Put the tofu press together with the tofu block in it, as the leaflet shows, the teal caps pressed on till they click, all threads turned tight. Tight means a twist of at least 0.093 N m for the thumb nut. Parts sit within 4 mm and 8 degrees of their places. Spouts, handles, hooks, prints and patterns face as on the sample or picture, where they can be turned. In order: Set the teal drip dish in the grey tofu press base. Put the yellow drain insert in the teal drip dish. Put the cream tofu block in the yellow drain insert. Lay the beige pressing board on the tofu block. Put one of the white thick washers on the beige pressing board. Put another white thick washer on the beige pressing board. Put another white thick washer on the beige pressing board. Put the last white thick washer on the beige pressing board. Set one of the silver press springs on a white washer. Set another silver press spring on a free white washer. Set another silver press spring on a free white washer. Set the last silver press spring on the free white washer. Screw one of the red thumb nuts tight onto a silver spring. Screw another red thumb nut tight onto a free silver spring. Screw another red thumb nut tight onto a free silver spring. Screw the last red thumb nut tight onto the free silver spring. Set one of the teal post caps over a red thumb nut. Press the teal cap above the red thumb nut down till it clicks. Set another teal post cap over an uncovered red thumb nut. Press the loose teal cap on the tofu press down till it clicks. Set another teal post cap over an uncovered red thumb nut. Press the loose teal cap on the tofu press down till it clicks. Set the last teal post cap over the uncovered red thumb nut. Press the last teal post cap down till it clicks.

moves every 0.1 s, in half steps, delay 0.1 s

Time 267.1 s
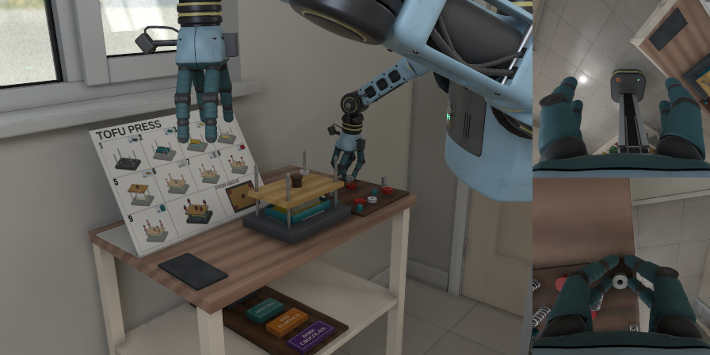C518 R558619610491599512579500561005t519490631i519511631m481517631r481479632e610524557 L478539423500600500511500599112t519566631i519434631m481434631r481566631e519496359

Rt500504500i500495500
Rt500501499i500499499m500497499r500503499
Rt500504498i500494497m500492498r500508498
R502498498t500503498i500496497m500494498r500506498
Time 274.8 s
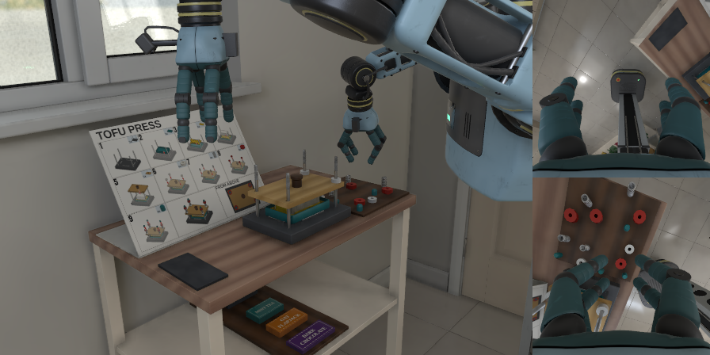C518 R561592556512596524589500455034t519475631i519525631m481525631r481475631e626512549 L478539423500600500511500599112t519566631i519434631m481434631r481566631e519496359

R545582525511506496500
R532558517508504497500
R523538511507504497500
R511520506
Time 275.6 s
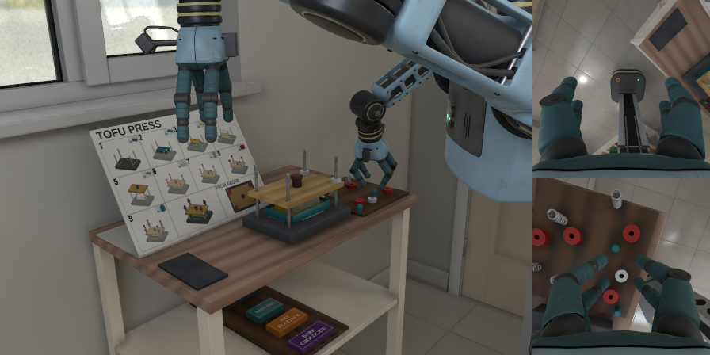C518 R570609562517594530587500450034t519475631i519525631m481526631r481475631e622512551 L478539423500600500511500599112t519566631i519434631m481434631r481566631e519496359

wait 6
R500508498
R500520498
R500536498
R500546498
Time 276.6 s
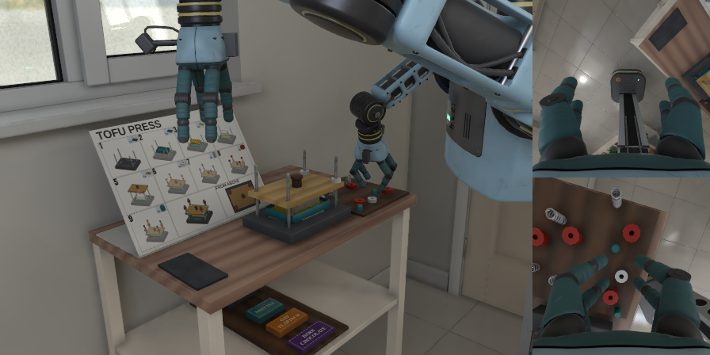C518 R570611562517594530587500450034t519475631i519525631m481526631r481475631e621513552 L478539423500600500511500599112t519566631i519434631m481434631r481566631e519496359

R502542498
R502532498
R502520498
hold
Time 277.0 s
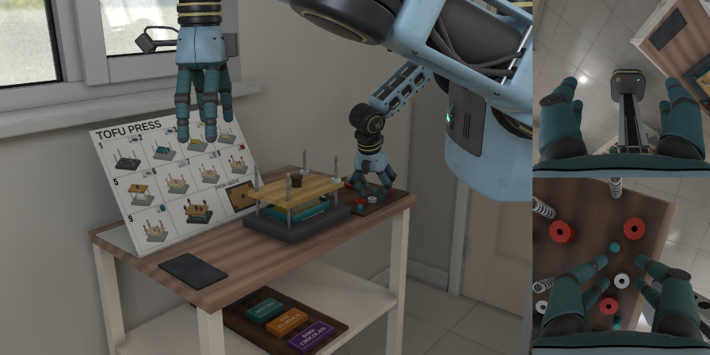C518 R570617562517594530587500450034t519475631i519525631m481526631r481475631e617515554 L478539423500600500511500599112t519566631i519434631m481434631r481566631e519496359

hold
hold
hold
R500502498t500505500i500495500m500496500r500504500
R500500498
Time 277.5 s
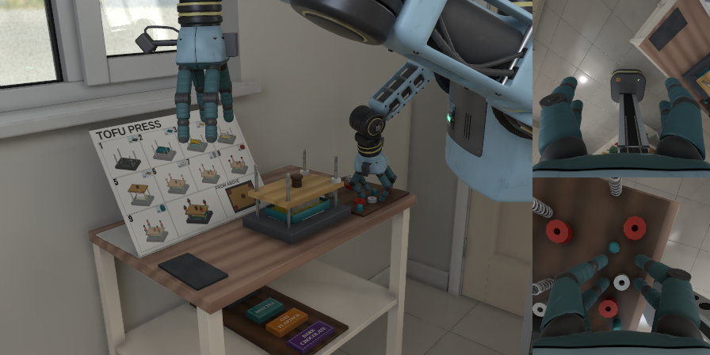C518 R570618562517594530587500450034t519475631i519525631m481525631r481474631e617516554 L478539423500600500511500599112t519566631i519434631m481434631r481566631e519496359

Rt500505500i500495500r500504500
Rt500505500i500495500m500495500r500504500
Rt500505500i500495500m500495500r500504500
Rt500505500i500495500r500504500
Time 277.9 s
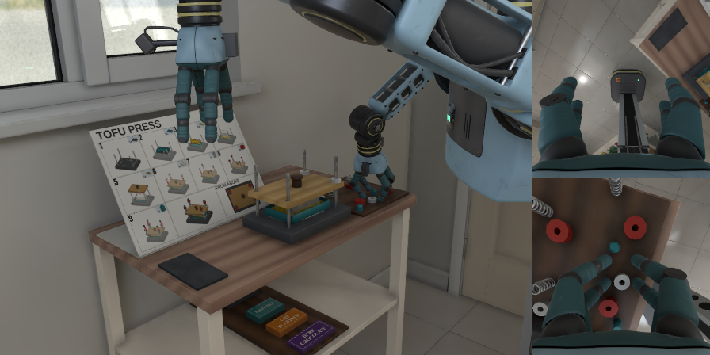C518 R570618562517594530587500450023t519481631i519520631m481523631r481477631e617516554 L478539423500600500511500599112t519566631i519434631m481434631r481566631e519496360

Rt500505500i500495500m500495500r500504500
Rt500505500i500495500m500495500r500504500
Rt500505500i500495500m500495500r500504500
Rt500505500i500495500m500499500r500505500
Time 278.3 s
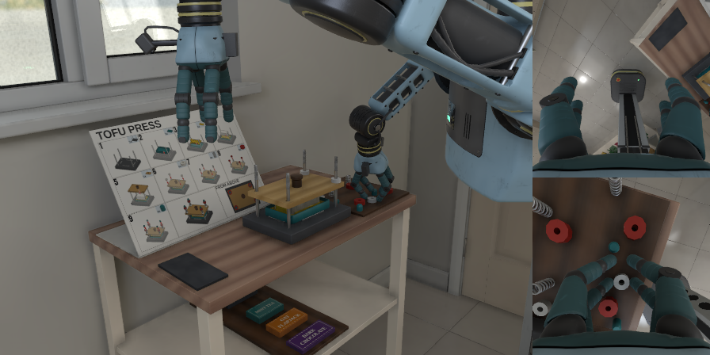C518 R570618562517594530587500450011t519487631i519514631m481520631r481481631e617516554 L478539423500600500511500599112t519566631i519434631m481434631r481566631e519496359

Rt500505500i500495500m500500499r500499500
Rt500505500i500495500r500499500
Rt500504500i500495500
Rt500501499i500497498m500497499r500503499
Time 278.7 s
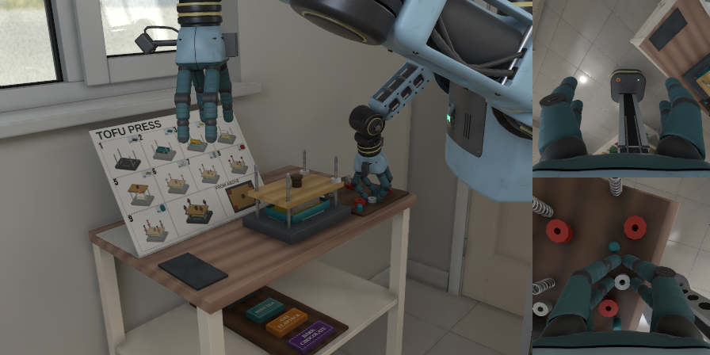C518 R570618562517594530587500450000t519493631i519509631m481520631r481483631e617516554 L478539423500600500511500599112t519566631i519434631m481434631r481566631e519496359

Rt500503498i500494497m500493499r500507499
R502498498t500502498i500496497m500494499r500505499
R502490498t500503499i500496498m500494499r500505499
R502476498
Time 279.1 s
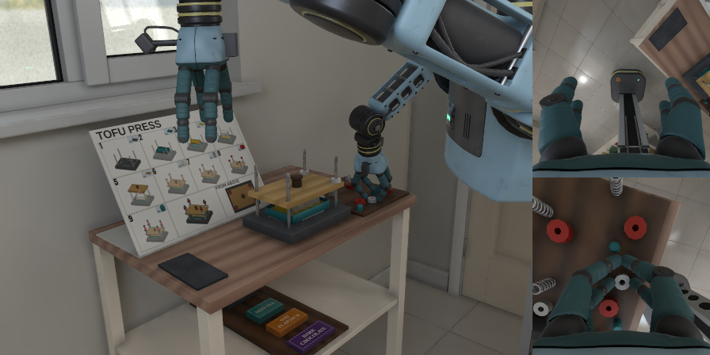C518 R570618562517594530587500450000t519494631i519507630m481519631r481483631e617516554 L478539423500600500511500599112t519566631i519434631m481434631r481566631e519496359

R496452497500492500500
R486430496500484500500e533482483
R467414491500472500500
R447406488500462500500
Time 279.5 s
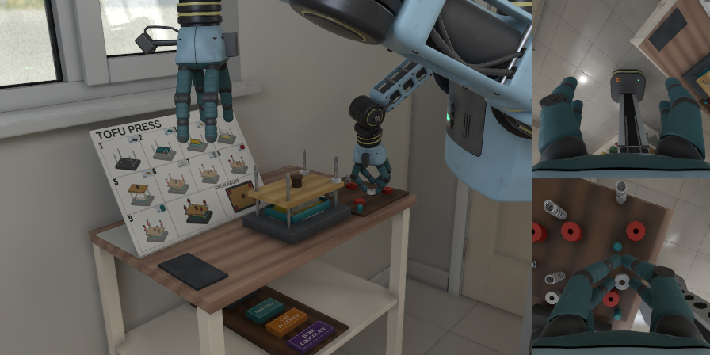C518 R568611562515594531589500455000t519494631i519507630m481519631r481483631e620513553 L478539423500600500511500599112t519566631i519434631m481434631r481566631e519496359

R431404486500454500500
R423406487500450500500
R419406486500450500500
R415408484500450500500
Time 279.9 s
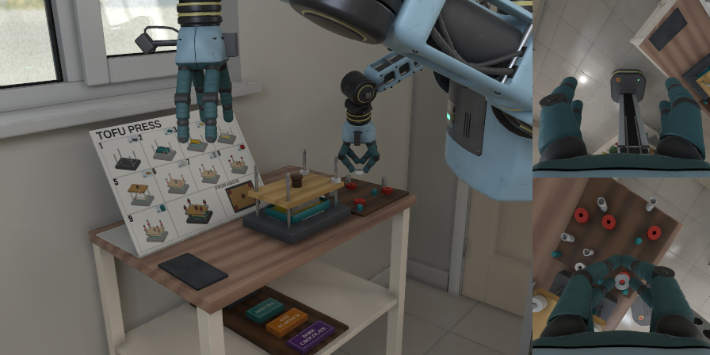C518 R557596561508594533598500478000t519494631i519507630m481519631r481483631e622512551 L478539423500600500511500599112t519566631i519434631m481434631r481566631e519496359

R412412479500448500500e469526520
R407418474502448500500t500502499
R404426468502448502500
R399436461500448502500i500497499
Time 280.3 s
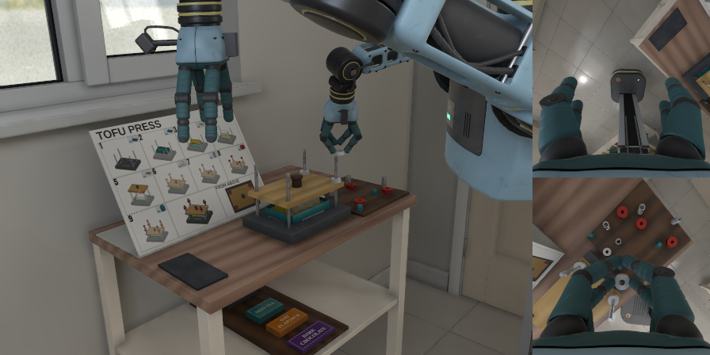C518 R543582558498594534600500506000t519494631i519507630m481519631r481483631e618515554 L478539423500600500511500599112t519566631i519434631m481434631r481566631e519496359

R398448453500450502500
R395458444500450500500
R396470436500450500500
R397482430500448502500
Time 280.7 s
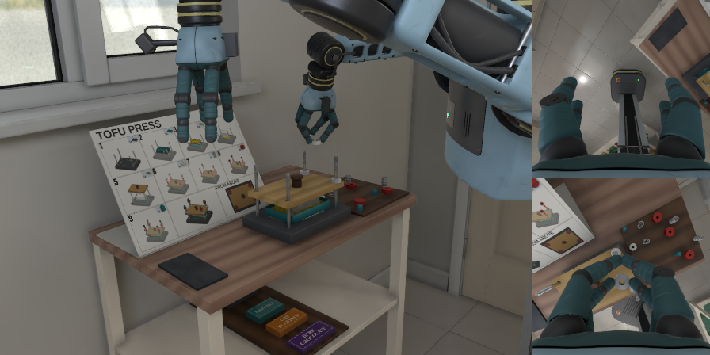C518 R526574550489594532594500534000t519494631i519507631m481519631r481483631e606520558 L478539423500600500511500599112t519566631i519434631m481434631r481566631e519496359

R400490427500448502500
R400496425500450502500
R400500425502450502500
R404504425500450502500
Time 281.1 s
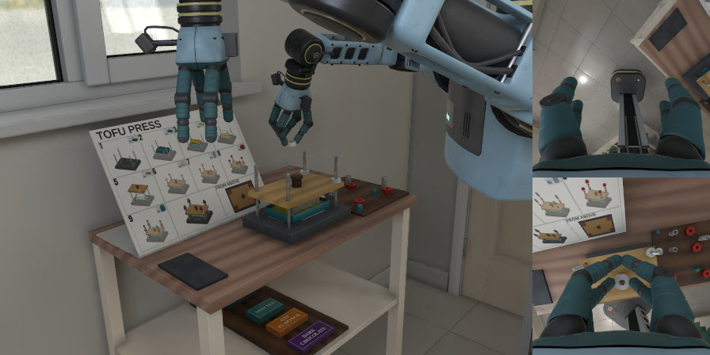C518 R509572539480594527581500559000t519494631i519507631m481519631r481483631e589527560 L478539423500600500511500599112t519566631i519434631m481434631r481566631e519496359

R413510433500454502500
R428514443500462502500
R451518461502472502500
R471520476502482502500
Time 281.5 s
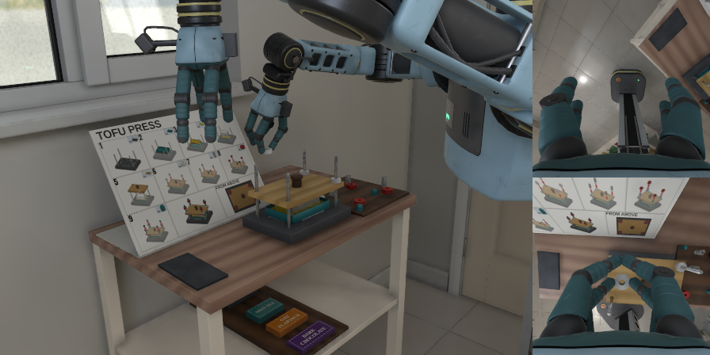C518 R494574529474594522564500577000t519494631i519507631m481519631r481483631e574533557 L478539423500600500511500599112t519566631i519434631m481434631r481566631e519496359

R488516488500490502500
R497512493
hold
R502504498
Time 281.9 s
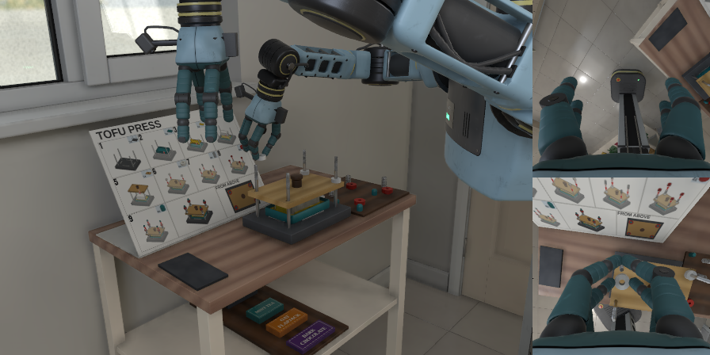C518 R492577527473594520559500580000t519494631i519507631m481519631r481483631e571535556 L478539423500600500511500599112t519566631i519434631m481434631r481566631e519496359

hold
hold
hold
R495500503
R489500508
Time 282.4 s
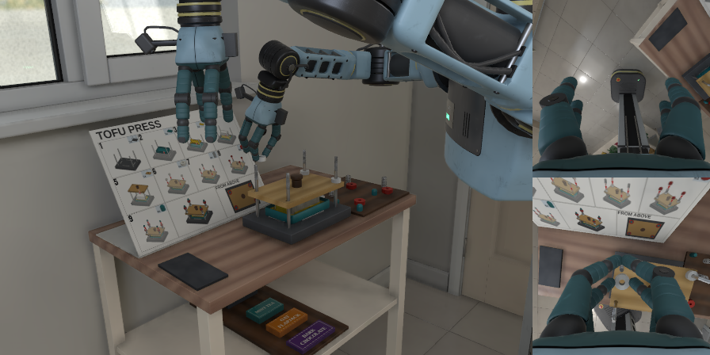C518 R492577527472594520559500580000t519494631i519507631m481519631r481483631e571535556 L478539423500600500511500599112t519566631i519434631m481434631r481566631e519496359

R484504510
R484508510
R489510506
R495510503
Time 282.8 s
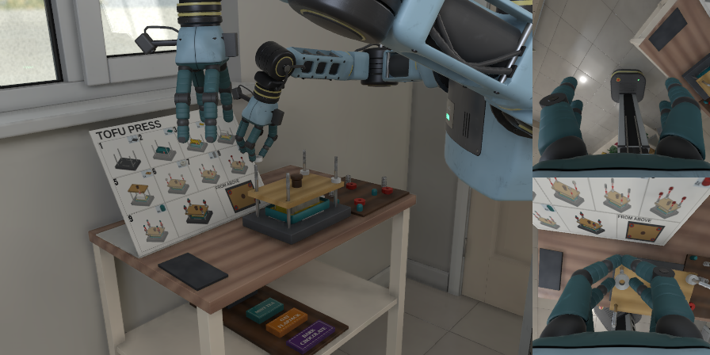C518 R489578528472594520559500580000t519494631i519507631m481519631r481483631e570535556 L478539423500600500511500599112t519566631i519434631m481434631r481566631e519496359

R500510500
R502512498
R502514498
R502520498
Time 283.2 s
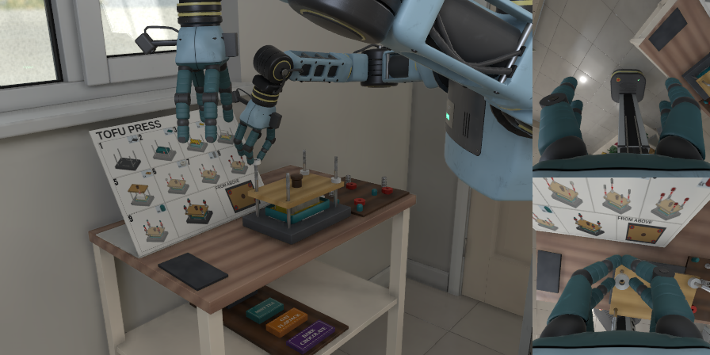C518 R488580529472594520559500580000t519494631i519507631m481519631r481483631e570536556 L478539423500600500511500599112t519566631i519434631m481434631r481566631e519496359

R502532498
R502544498
R502552498
R502556498
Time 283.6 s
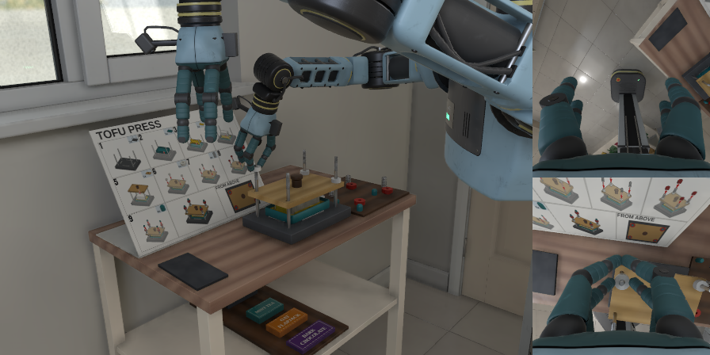C518 R488585529472594520559500580000t519494631i519507631m481519631r481483631e570537555 L478539423500600500511500599112t519566631i519434631m481434631r481566631e519496359

R502552498
R503544496
R502532498
R502522498
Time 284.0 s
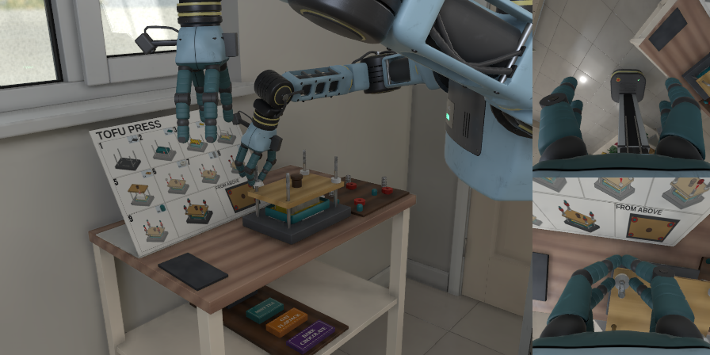C518 R488593529473594520560500580000t519494631i519507631m481519631r481483631e571539555 L478539423500600500511500599112t519566631i519434631m481434631r481566631e519496359

R502512498
Rt500501499
Rt500496500i500502499m500498499r500502499
R500500498t500487501i500511501m500502500r500497500
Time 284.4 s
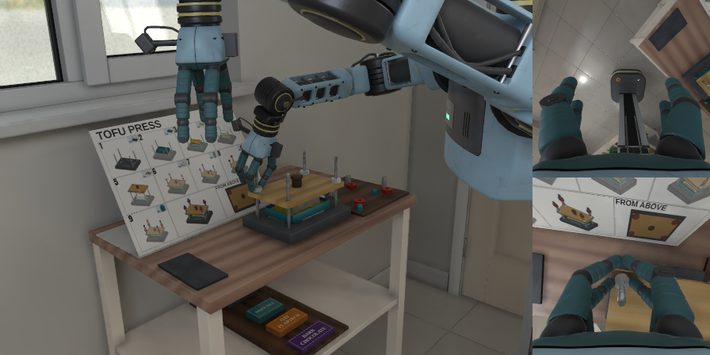C518 R489596529472594520559500580000t519494631i519507631m481519631r481483631e571540555 L478539423500600500511500599112t519566631i519434631m481434631r481566631e519496359

Rt500483501i500517501m500505500r500493500
Rt500485500m500505500r500493500
R502498498t500492500
Rm500503500
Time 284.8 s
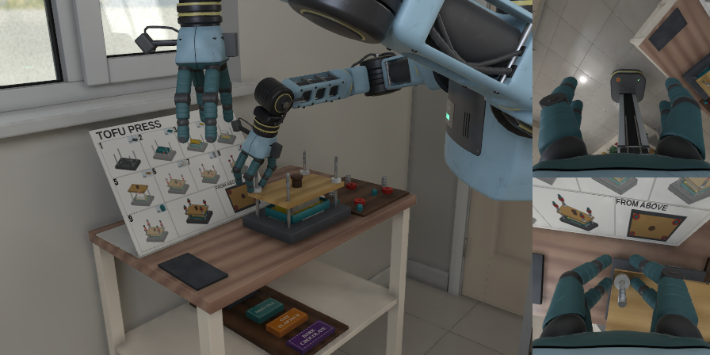C518 R488597529472594520559500580026t519478631i519521632m481522631r481478631e571540555 L478539423500600500511500599112t519566631i519434631m481434631r481566631e519496359

hold
hold
Rm500499500
Rm500499500
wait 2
R502488498
R502476498
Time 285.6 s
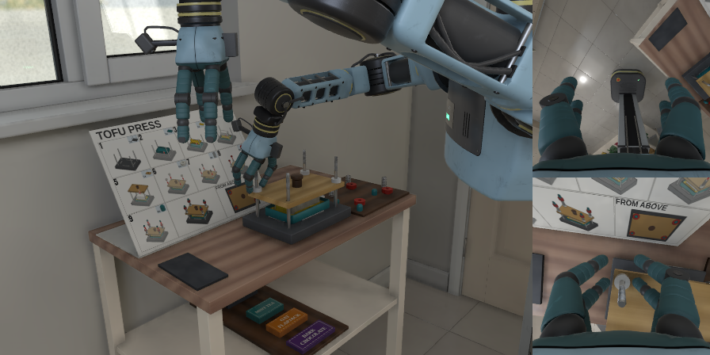C518 R488597529472594520559500580033t519475631i519524632m481524631r481475631e571540555 L478539423500600500511500599112t519566631i519434631m481434631r481566631e519496359

R502452498
R502430498
R510406503502494502500
R522394515503486505500t500502499i500497499m500499500r500502500
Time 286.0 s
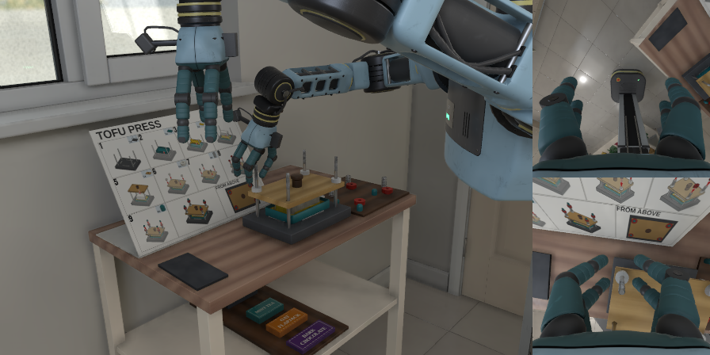C518 R488589529472594520559500581033t519475631i519524632m481524631r481475631e571539555 L478539423500600500511500599112t519566631i519434631m481434631r481566631e519496359

R549406538507476509500t500501500i500499500r500501500
R576428558508466511500t500501500i500499500
R596450575508460515500
R606464580508456517500e684418501
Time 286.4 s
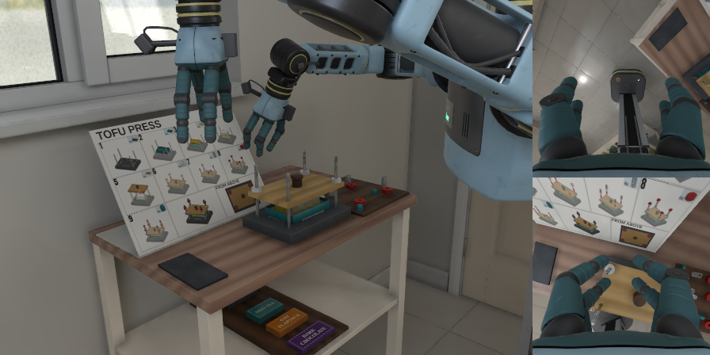C518 R496575535465592519548500588031t519476631i519523631m481523631r481476631e581531559 L478539423500600500511500599112t519566631i519434631m481434631r481566631e519496359

R609474583508456517500
R609478585506456517500
R609484585506456517500
R607492586503458519500
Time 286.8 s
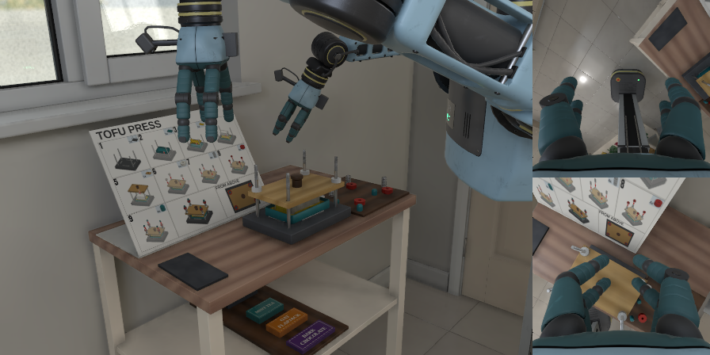C518 R513571549452587512524500597030t519477631i519523631m481523631r481476631e611518557 L478539423500600500511500599112t519566631i519434631m481434631r481566631e519496359

R600520579503458521500e619490431
R587550571501458520500e589518446
R565586554501456520500e548544473
R543610537501456520500e521558493
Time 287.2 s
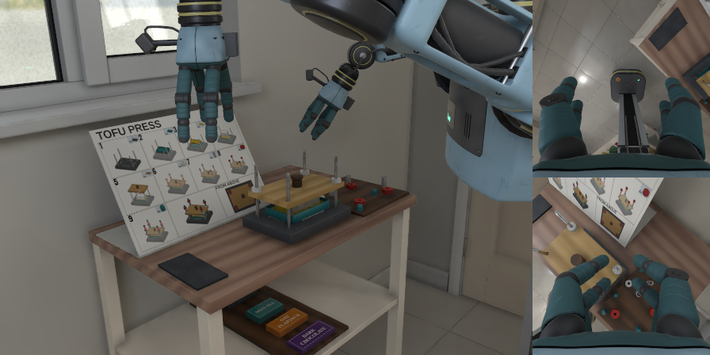C518 R528574561441581500501501600030t519477631i519523631m481523631r481476631e632514545 L478539423500600500511500599112t519566631i519434631m481434631r481566631e519496359

R525626522499456518500e499572510
R513630510499456518500
R508622503498460516500
R504606499498464514500
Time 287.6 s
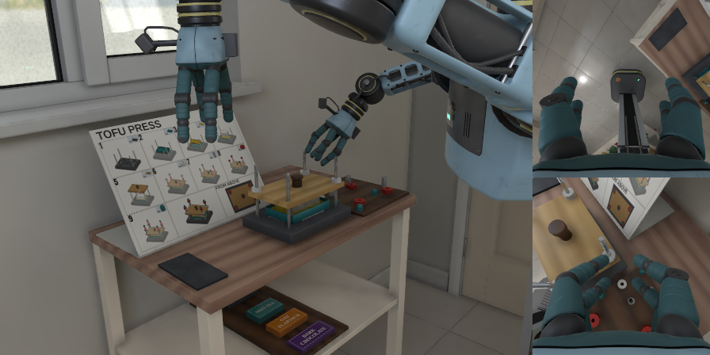C518 R532594565435574483476501597030t519477631i519523631m481523631r481476631e634525545 L478539423500600500511500599112t519566631i519434631m481434631r481566631e519496359

R505578497499474510500
R504552499501482506500
R503528496
R500516498
